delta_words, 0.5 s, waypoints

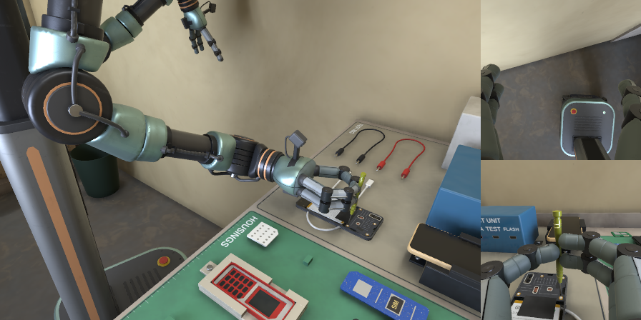R 197 317 424, 84 0 -54, -54 -3 -84, 0, tips 0 -10 130, 12 6 131, -12 6 131. L -106 238 1105, 31 93 20, 55 0 -84, 126, tips 0 75 145, 12 -74 147, -12 -74 147. Base. Camera 398, 0 51 86, 100 0 0

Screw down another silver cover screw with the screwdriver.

R right 2 up 8 away 2 ccw 33t500516492i500482485m500481481 L left 1 near 1 tipaway 0 B500500500
